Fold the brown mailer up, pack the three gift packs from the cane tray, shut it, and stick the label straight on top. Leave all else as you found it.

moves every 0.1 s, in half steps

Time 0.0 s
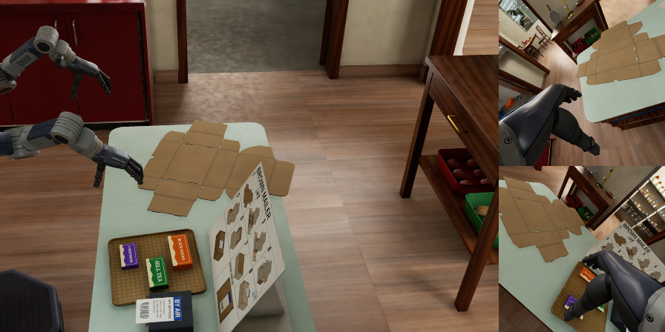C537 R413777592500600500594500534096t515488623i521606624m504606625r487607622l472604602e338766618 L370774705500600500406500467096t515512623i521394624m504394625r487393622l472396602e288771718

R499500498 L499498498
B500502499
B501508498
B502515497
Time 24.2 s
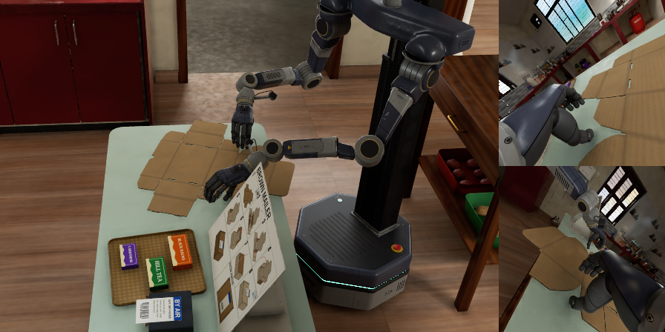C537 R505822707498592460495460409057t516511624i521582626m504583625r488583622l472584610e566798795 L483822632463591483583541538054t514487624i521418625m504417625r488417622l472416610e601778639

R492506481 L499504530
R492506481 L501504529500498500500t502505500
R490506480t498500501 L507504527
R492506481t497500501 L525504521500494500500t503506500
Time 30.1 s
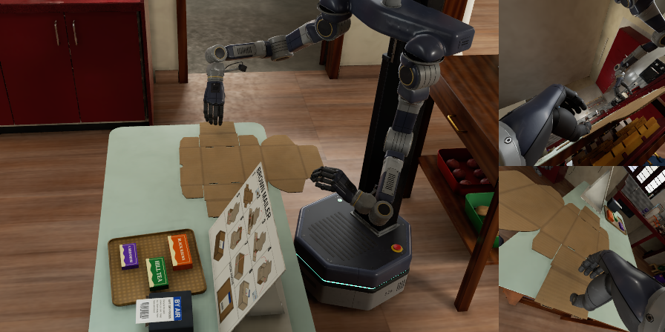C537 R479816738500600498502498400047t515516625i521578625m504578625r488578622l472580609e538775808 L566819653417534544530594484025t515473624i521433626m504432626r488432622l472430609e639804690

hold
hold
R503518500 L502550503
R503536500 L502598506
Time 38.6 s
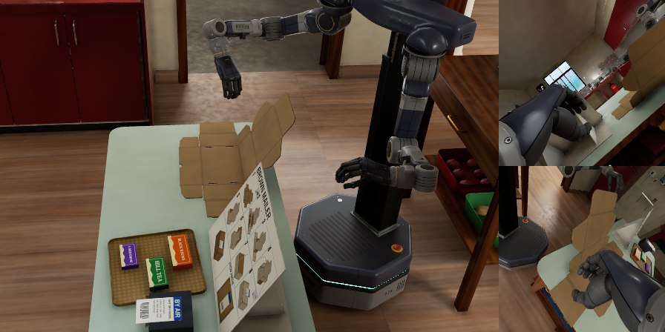C537 R491789745498600508552507415031t515524624i521570625m504570625r488570622l472572609e529755811 L578782608423564504563576486026t515474625i521433626m504433626r488432622l473430609e638796669

R502450499e497456500 L503450500e499458498
R502454499e497458500 L503454500e499460498
R503460500e499460498 L503460500e500460500
R501458502e499460498 L503458500e500460500
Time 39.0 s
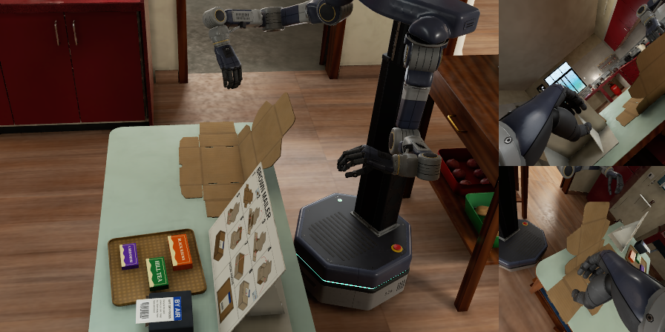C537 R491779745498600508552507415031t515524624i521570625m504570625r488570622l472572609e529745811 L578772608423564504563576486026t515474625i521433626m504433626r488432622l473430609e637787668

R501460502e500460500 L503460500e500460500
R503460500e500460500 L502460499e500460500
R503458500e499460498 L502460499e500460500
R503458500e499460498 L503458500e500460500
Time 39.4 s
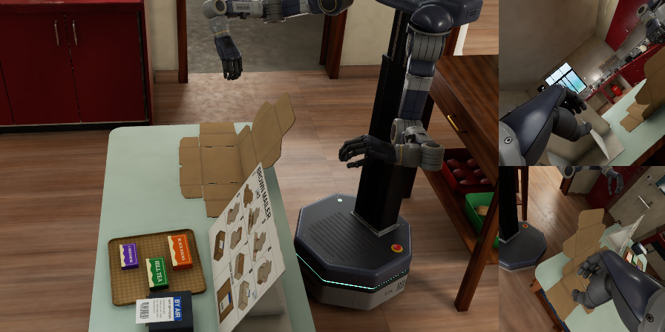C537 R491770745498600508552507415031t515524624i521570625m504570625r488570622l472572609e529736811 L578762608423564504563577486026t515474625i521433626m504433626r488432622l473430609e637778668

R503460500e499460498 L503460500e498460501
R503460500e499460498 L501462502e498460501
R502460499e499460498 L501460502e501460502
R502458499e499458498 L503458500e500460500
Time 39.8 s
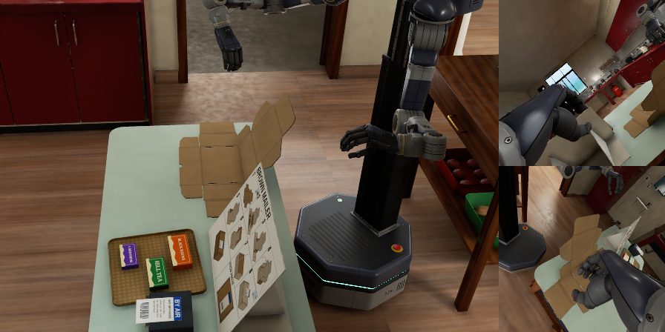C537 R491761745498600508552507415031t515524624i521570625m504570625r488570622l472572609e529727811 L578754608423564504563576486026t515474625i521433626m504433626r488432622l473430609e637769669

R503460500e500460500 L503460500e500460500
R503460500e500460500 L503462500e500460500
R501466502e502462499 L503466500e500460503
R501476502e502468499 L503476500e501464504
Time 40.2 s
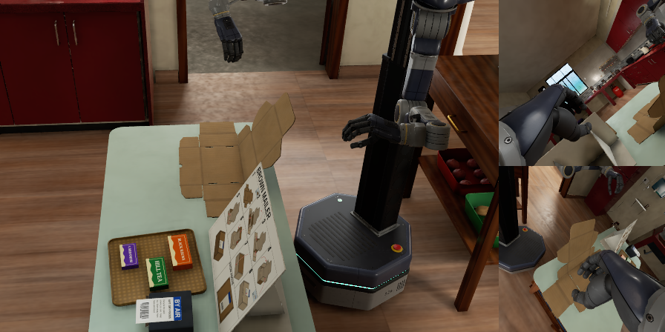C537 R491752745498600508552507415031t515524624i521570625m504570625r488570622l472572609e529718811 L578745608423564504563577486026t515474625i521433626m504433626r488432622l473430609e637760669

R503486500 L501488502e501480502
hold
L502498499
hold
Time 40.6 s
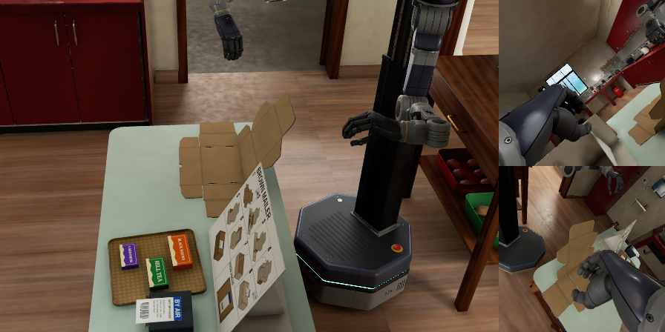C537 R491751745499600508552507415031t515524624i521570625m504570625r488570622l472572609e529716811 L578744608423564504563576486026t515474625i521433626m504433626r488432622l473430609e638758669

hold
R509500496500496500500
R545504470501476504500
R584510442504456509500
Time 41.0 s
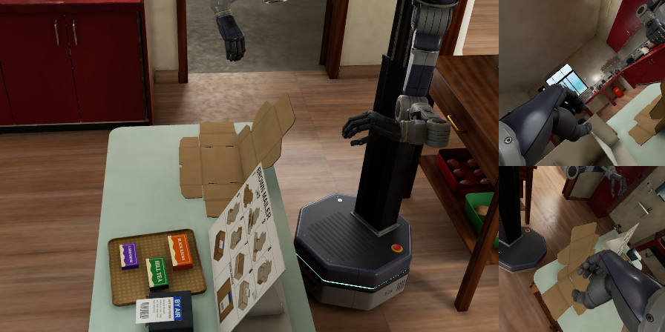C537 R495751742497600508559508419031t515524624i521570625m504570625r488570622l472572609e529717810 L578744608423564504563576486026t515474625i521433626m504433626r488432622l473430609e638758669

R600512431507448513500e483508473
R604512428505446511500e474502464
R602512429504446509500e469504453
R601512432503446510500e464502440
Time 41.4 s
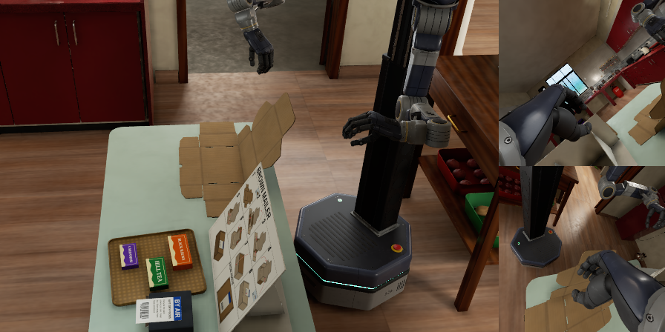C537 R517754726484598508585518450031t515524624i521570625m504570625r488570622l472572609e524718801 L578744608423564504563577486026t515474625i521433626m504433626r488432622l473430609e638758669

R600514433504448512500e462500426
R596514431504448512500e460496410
R586518424505452514500e462492392
R571524417503456518500e470490379
